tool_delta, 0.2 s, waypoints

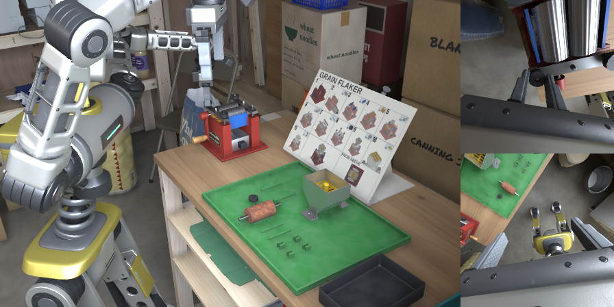R -50 310 968, 0 100 0, -18 0 -98, 110. L -112 653 1605, 0 100 0, 5 0 -100, 27. Base. Camera 817, -2 48 88, 100 5 0

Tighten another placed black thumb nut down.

R500500500 L501500500500501560473 B500500500
